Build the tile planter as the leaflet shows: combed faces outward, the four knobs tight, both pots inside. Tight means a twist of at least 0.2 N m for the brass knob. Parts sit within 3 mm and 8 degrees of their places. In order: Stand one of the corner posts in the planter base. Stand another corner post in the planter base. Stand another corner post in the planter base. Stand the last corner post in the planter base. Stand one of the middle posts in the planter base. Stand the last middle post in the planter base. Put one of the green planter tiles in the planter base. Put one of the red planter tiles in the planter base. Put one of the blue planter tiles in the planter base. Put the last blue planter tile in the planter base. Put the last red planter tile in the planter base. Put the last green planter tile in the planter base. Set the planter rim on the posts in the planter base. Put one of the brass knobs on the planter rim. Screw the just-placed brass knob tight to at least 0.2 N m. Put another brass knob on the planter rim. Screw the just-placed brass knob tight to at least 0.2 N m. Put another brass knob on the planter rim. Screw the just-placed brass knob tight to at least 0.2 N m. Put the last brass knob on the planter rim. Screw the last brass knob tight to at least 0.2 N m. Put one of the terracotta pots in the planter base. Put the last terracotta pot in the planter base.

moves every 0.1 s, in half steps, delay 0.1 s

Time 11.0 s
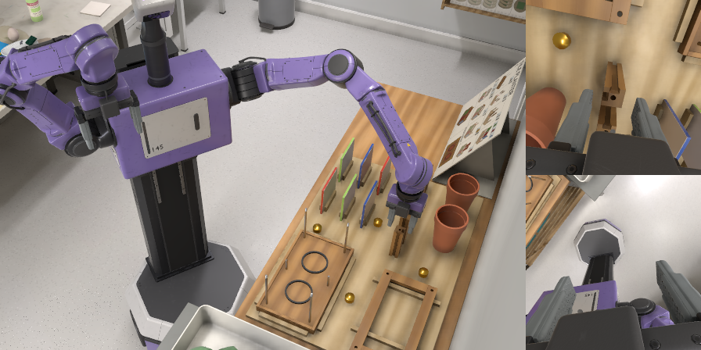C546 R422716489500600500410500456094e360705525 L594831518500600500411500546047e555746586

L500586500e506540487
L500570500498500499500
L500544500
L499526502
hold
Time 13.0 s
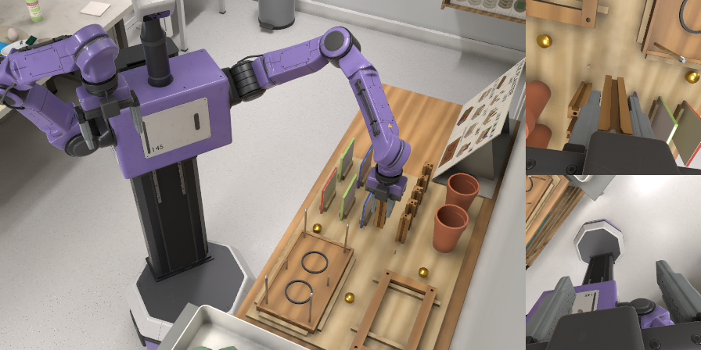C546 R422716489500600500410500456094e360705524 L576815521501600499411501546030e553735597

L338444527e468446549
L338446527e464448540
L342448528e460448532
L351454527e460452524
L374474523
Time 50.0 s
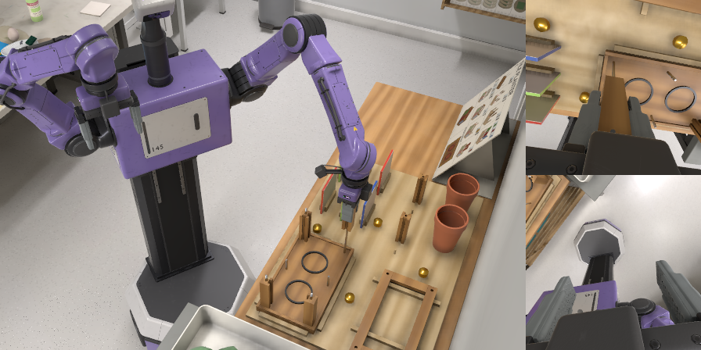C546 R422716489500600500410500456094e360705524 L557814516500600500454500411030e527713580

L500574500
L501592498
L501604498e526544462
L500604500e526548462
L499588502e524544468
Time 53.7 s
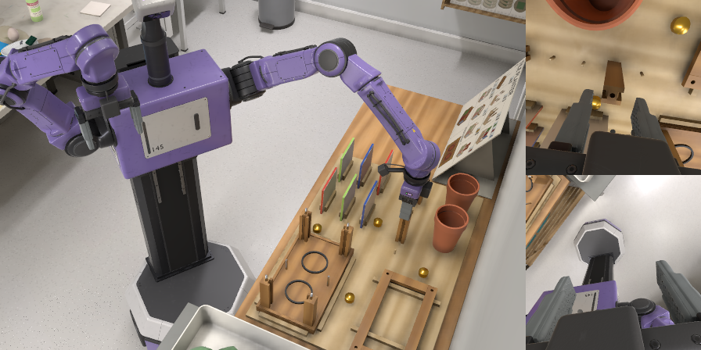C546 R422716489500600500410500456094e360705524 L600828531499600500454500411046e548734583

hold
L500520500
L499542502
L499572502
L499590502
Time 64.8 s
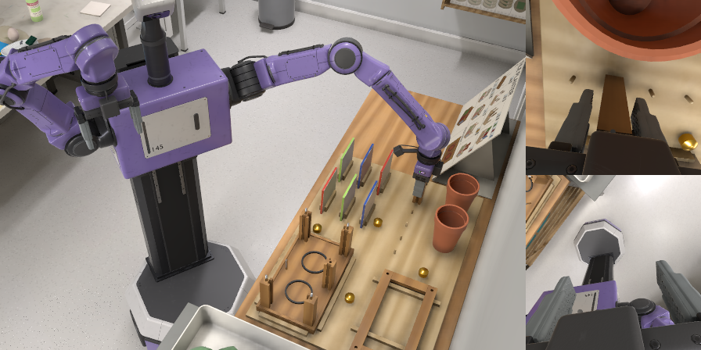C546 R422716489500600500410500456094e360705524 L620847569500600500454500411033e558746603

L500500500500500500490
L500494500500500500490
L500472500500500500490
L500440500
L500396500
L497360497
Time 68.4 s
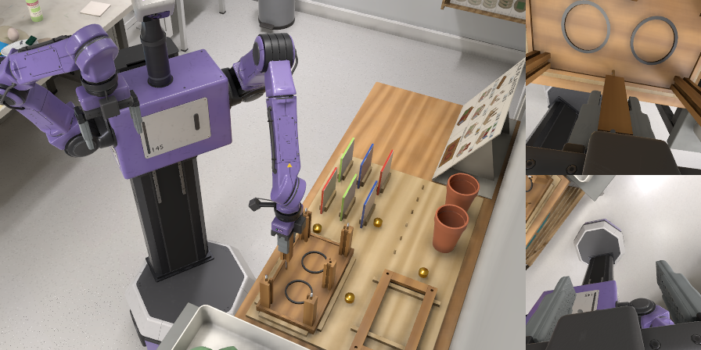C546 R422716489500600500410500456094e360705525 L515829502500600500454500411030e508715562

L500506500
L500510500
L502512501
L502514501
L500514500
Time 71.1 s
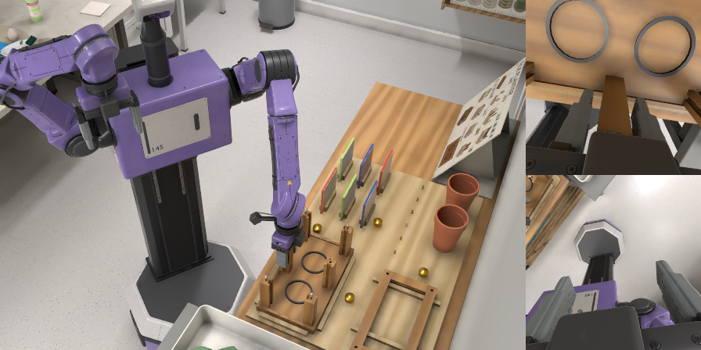C546 R422716489500600500410500456094e360705525 L515842502500600500454500411046e508722555

L499454502
L500412500
L500372500
L499360502
L499376502e493450565
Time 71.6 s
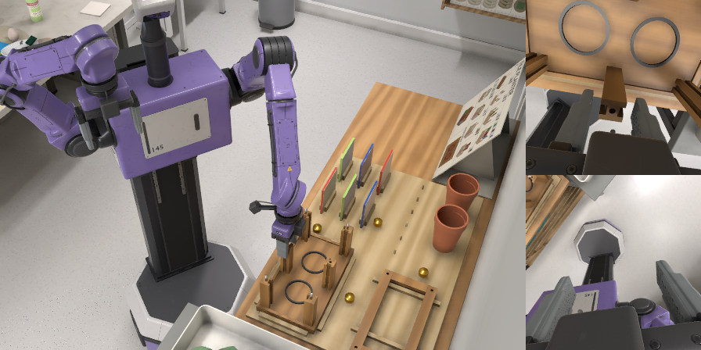C546 R422716489500600500410500456094e360705525 L515828502500600499455499411046e507716561

L499412502
L500450500
hold
hold
hold
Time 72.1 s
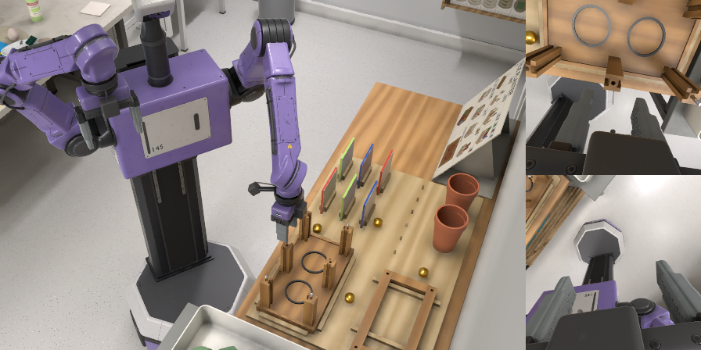C546 R422716489500600500410500456094e360705524 L515814502500600500454500411046e506709570

hold
B500500501
B500500511
B500500529
R504500501 L503502503 B500500545
B500500550
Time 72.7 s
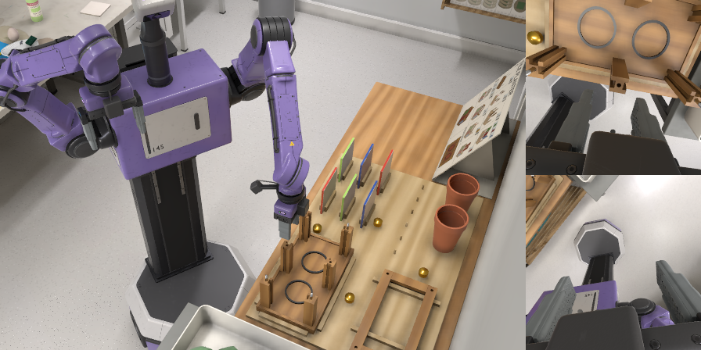C546 R425716489500600500412500453094e362705522 L518814505500600500458500409046e507709572

B500500542
B500500526
hold
R490500497
R493500496 L495498496
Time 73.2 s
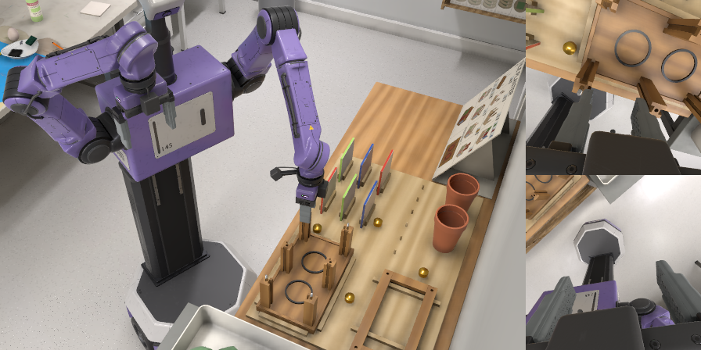C546 R440716490500600500418500442094e372705515 L529814518499600500469499405046e510709583

hold
hold
hold
hold
hold
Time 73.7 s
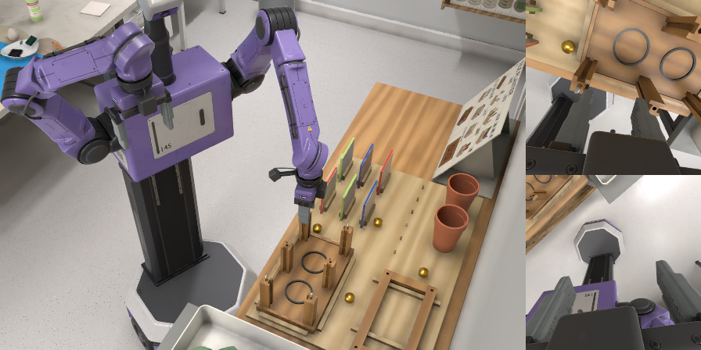C546 R439716490500600500418500442094e372705515 L528814518500600500469500405046e509709582

L515502520500524500488
L536506545500550500500
L563510581500588500500
L586514607500616500500
L599516626500638500500e611522633
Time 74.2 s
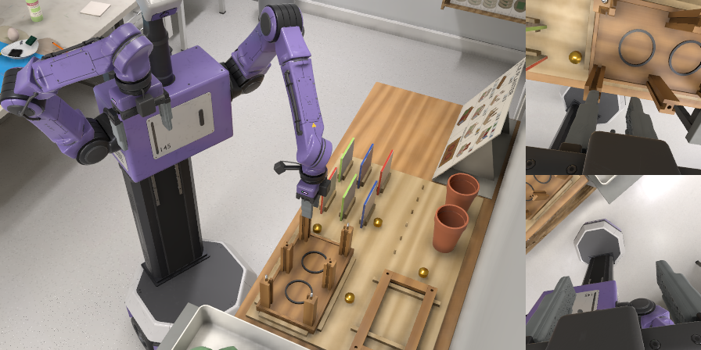C546 R439716489500600500418500442094e372705515 L533815523500600500449500414034e515709587

L602518634500648500500e611540651
L603520636500652500500e604558663
L602522634501650498500e588572663
L591530619501634498500
L575542598501610498500
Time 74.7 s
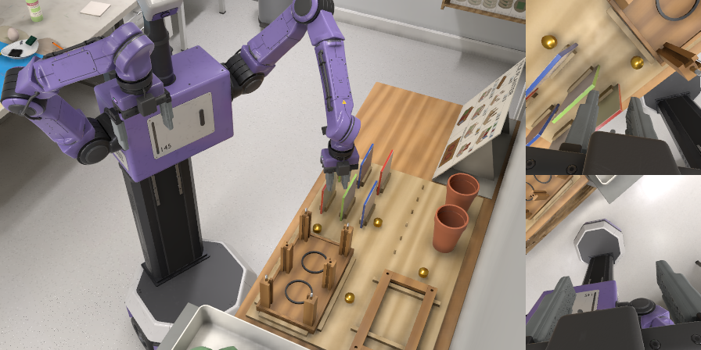C546 R439716490500600500418500442094e372705515 L553818548499600499400499495034e536717616

L549554566501574498500
L526558537
L511544515501518498500
hold
L502508501
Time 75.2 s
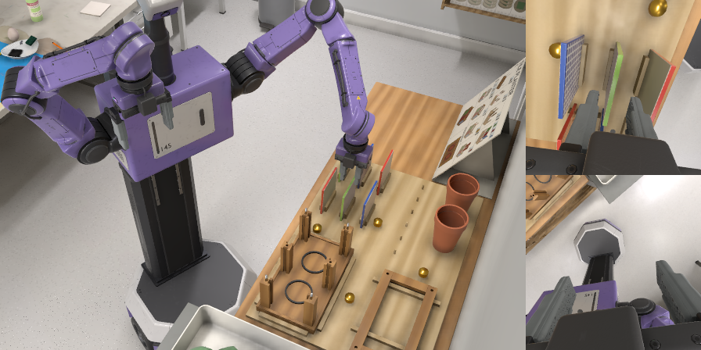C546 R439716490500600500418500442094e372705515 L564827561499600500411499545034e545728630

hold
hold
hold
L499520502e508510499
L500542503e515518491
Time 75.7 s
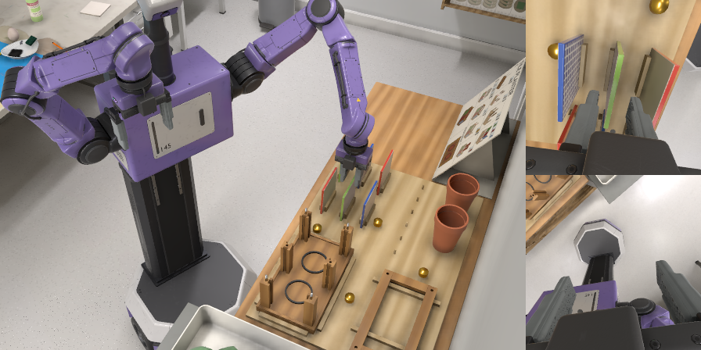C546 R439716490500600500418500442094e372705515 L564828561500600500411500546034e545728630

L500572503e525530479
L500590503e528536469
L499586502e527534468
L499570502e520528473
L498546499e512518482
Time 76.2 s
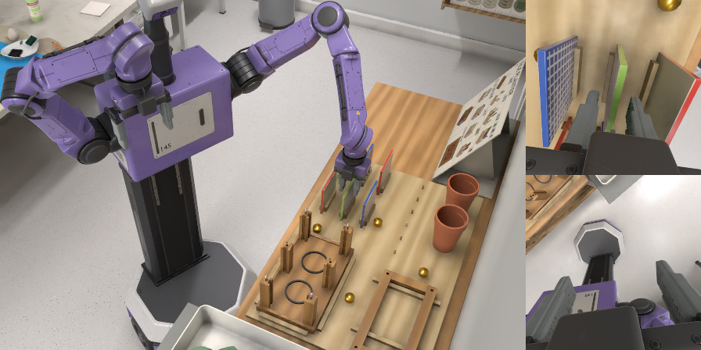C546 R439716490500600500418500442094e372705515 L564841562499600500411499546034e549734625

L500526500e506512489
Le503506497
L500504500498500499466
hold
hold
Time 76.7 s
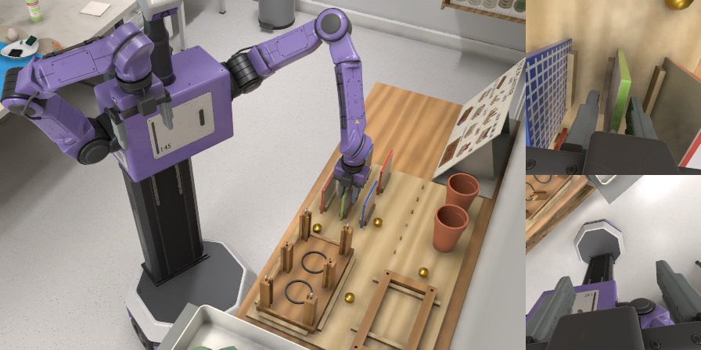C546 R439716490500600500418500442094e372705515 L564847562500600500411500546020e551736623

hold
L500496500
L499472502
L500440500
L498394499e470458540
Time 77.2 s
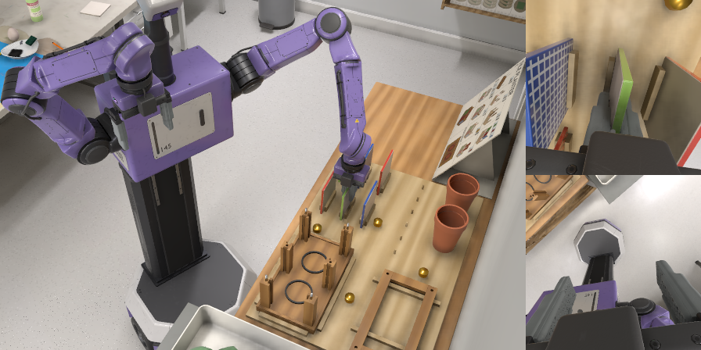C546 R439716489500600500418500442094e372705515 L564845562500600499411500546011e550736623

L492358494e459448544
L473344473e453440526
L451350446e453436495
L425374418e456436456
L408396395e459438427
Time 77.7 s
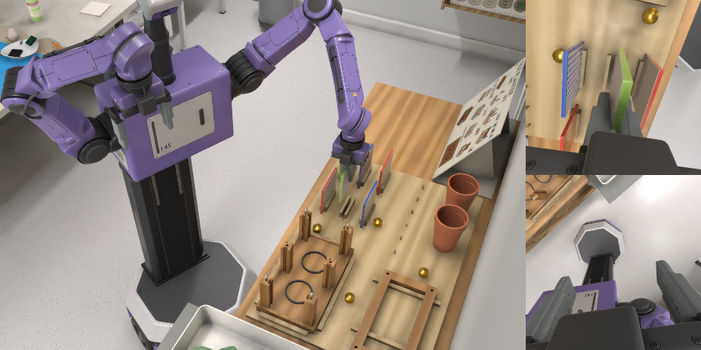C546 R439716490500600500418500442094e372705515 L560819557500600499411501545011e543725630

L393410381502500501500e459444409
L387418376e455450401
L384420373e450456397
L384422376e446464399
L392430382
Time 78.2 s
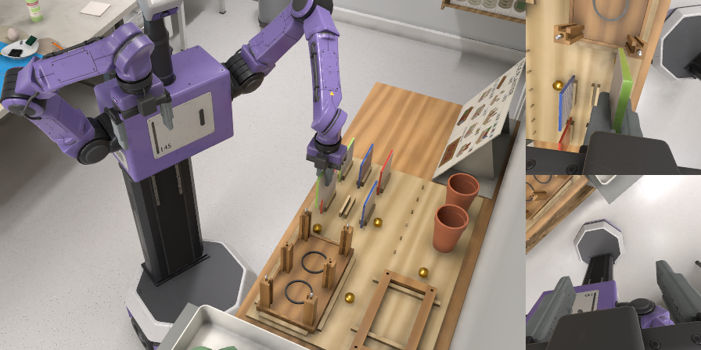C546 R439716490500600500418500442094e372705515 L539801534501600500411500545011e534714613

L402446396
L426482420
L448520444
L471548469
L486564486
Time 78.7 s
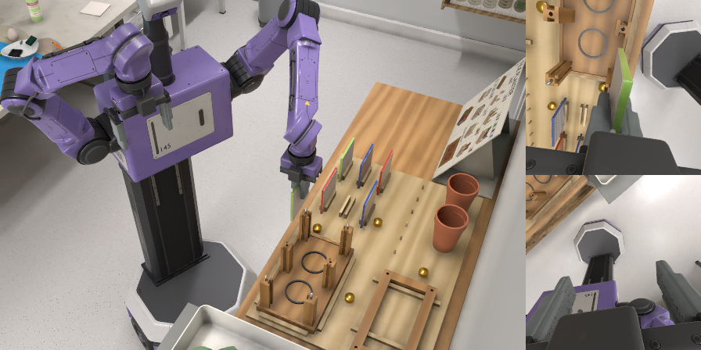C546 R439716489500600500418500442094e372705515 L523796517500600500411500545011e524710597

L494568495
L498568499
L500564500
L500558500e512520479
L499540502
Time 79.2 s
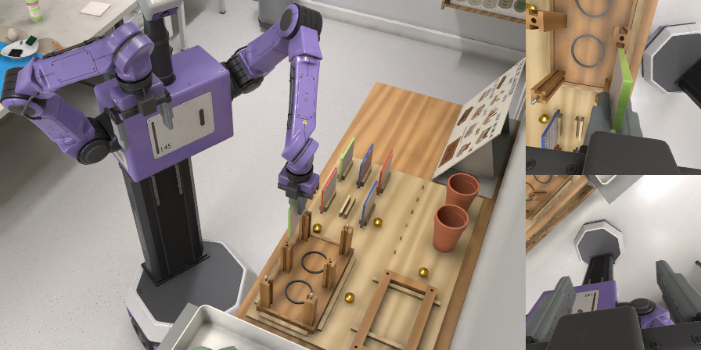C546 R439716490500600500418500442094e372705515 L522809516500600500411500545011e525713590

hold
hold
hold
hold
hold
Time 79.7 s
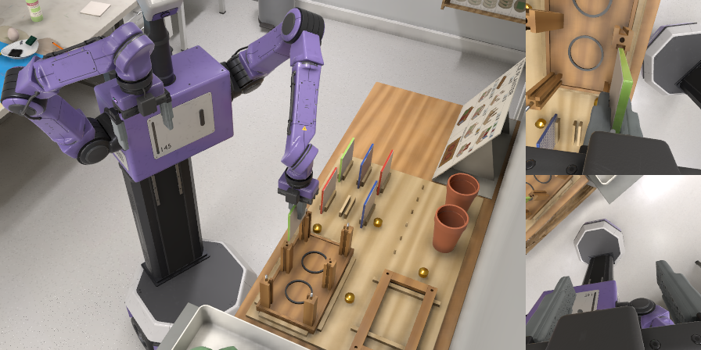C546 R439716490500600500418500442094e372705515 L522813516500600500411500545011e526715589

hold
L498502499
L497504500
L497510500
L499512502
L500514500
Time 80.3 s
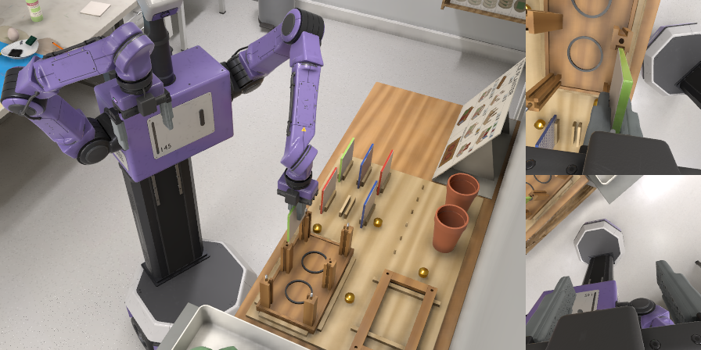C546 R439716490500600500418500442094e372705515 L522814516500600500411500545011e526715588

L500514500
L500514500
L500512500
hold
hold
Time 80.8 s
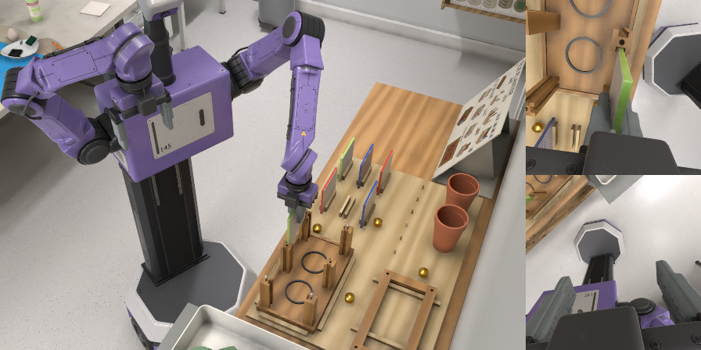C546 R439716490500600500418500442094e372705515 L522817516500600500411500545011e527716587

hold
hold
L500526500
L500556500
L500590500
L502608501
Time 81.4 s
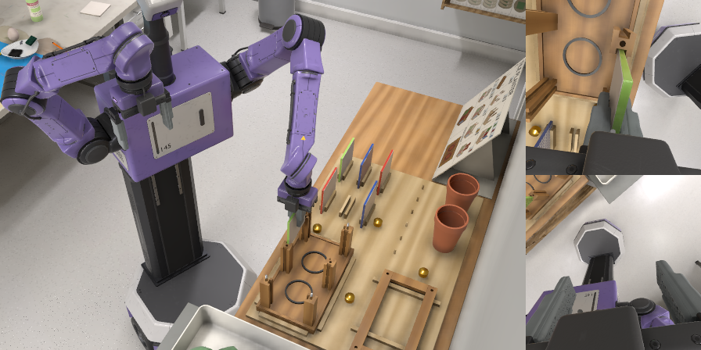C546 R439716490500600500418500442094e372705515 L522820516500600500411500545011e527718585

L499604502
L499590502e512542458
L499564502
L499542502
L499522502
